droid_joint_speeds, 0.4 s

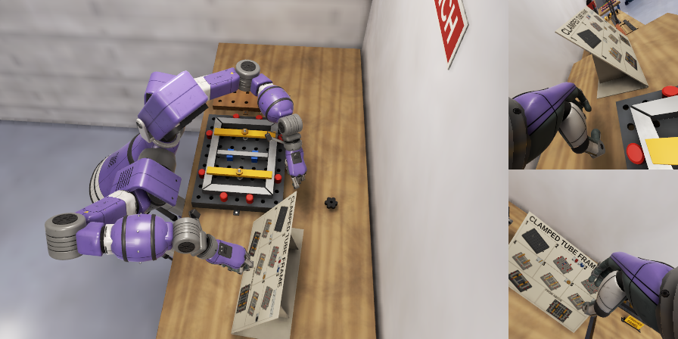R joints 68 134 -30 130 117 -47 16, 350 -379 327, 0 0 -100, 100 0 0, 40, tips 15 19 124, 24 75 126, 7 75 126, -10 41 66. L joints 105 44 -83 103 89 -54 -13, 504 58 116, -2 0 -100, -36 93 1, 24, tips 17 -19 107, 17 -74 107, 6 -43 74, -10 -40 66. Torso joints 406. Base. Camera 486 -875 1529, -7 56 -82, 100 9 -2

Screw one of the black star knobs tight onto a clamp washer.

[0.00, 0.00, 0.00, 0.00, 0.00, 0.00, 0.00, 0.58, 0.000, 0.000, 0.000, 0.000, 0.000, 0.000, 0.000, 0.000, 0.000, 0.000, 0.000, 0.000, 0.03, -0.55, -0.15, -0.82, -0.65, 0.16, 1.03, 0.75, 0.000, 0.000, 0.000, 0.000, 0.000, 0.000, 0.000, 0.000, 0.000, 0.000, 0.000, 0.000, 0.000, 0.000, 0.000, 0.000]
